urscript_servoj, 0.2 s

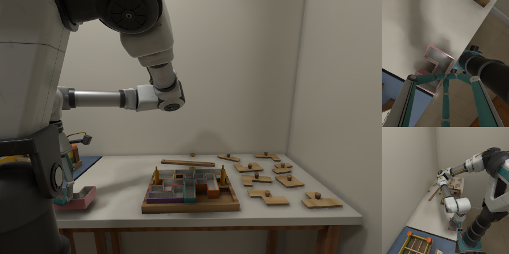R joints 58 24 -93 125 -123 94 117, 226 12 52, 0 -1 -100, -96 28 0, 0, tips 0 -7 198, 4 3 198, -3 3 199. Torso joints 501. Base. Camera -336 -196 382, 93 -29 -24, -30 -95 -1
servoj([1.0178, 0.4132, -1.6232, 2.1809, -2.1431, 1.6447, 2.0423])
rq_move(255)
set_thumb([0.000, -0.007, 0.198])
set_index([0.004, 0.003, 0.198])
set_middle([-0.003, 0.003, 0.199])
set_torso([0.501])
set_base([0.000, 0.000, 0.0000])

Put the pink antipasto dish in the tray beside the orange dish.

servoj([1.0815, 0.5613, -1.5690, 2.2757, -2.0559, 1.6473, 1.9776])
rq_move(183)
set_thumb([0.000, 0.021, 0.185])
set_index([-0.030, -0.017, 0.177])
set_middle([0.032, -0.018, 0.176])
set_base([0.000, 0.000, 0.0001])
